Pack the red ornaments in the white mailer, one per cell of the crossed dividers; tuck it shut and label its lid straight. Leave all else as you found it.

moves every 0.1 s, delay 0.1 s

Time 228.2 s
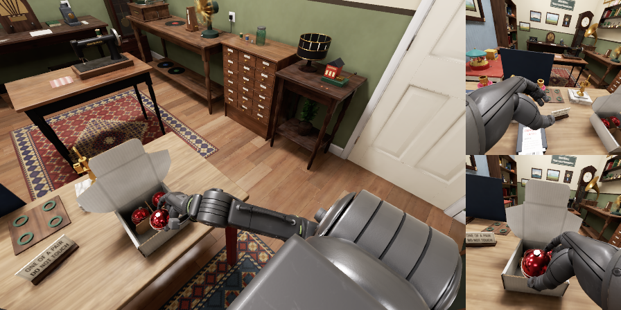C545 R452633322448583481446485583035t513507605i513571605m505538553r491536547l482535542e561619304 L369588245539567563586500448026t512480605i520442605m505441605r491466555l482467550e412585146 E457545

R490504503510479491500
R490503503510479491500
R489503502510479491500
R489503502510479491500
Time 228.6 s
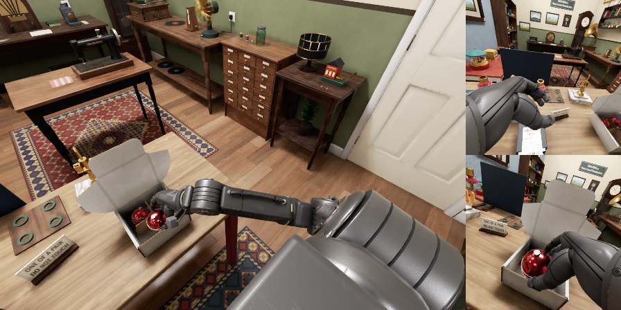C545 R449634323462590481427483566035t513507605i513571605m505538553r491536547l482535542e557614315 L369588245539567563586500448026t512480605i520442605m505441605r491466555l482467550e412585146 E457545

R489504502510479491500
R488504502511479491500
R487505502511479491500
R486505502511479490500
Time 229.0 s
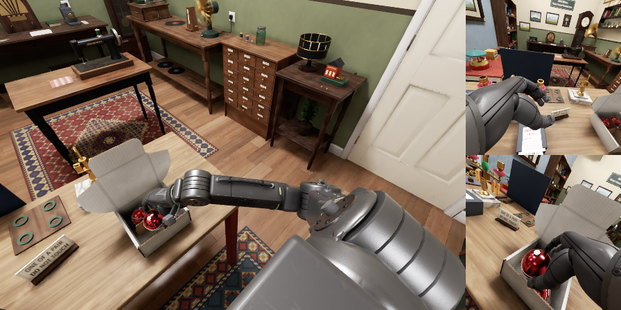C545 R445635323476596484412485544035t513507605i513571605m505538553r491536547l482535542e550609322 L369588245539567563586500448026t512480605i520442605m505441605r491466555l482467550e412585146 E457545

R485506502510479490500
R483507502510480490500
R481508501510480490500
R480510501510481491500
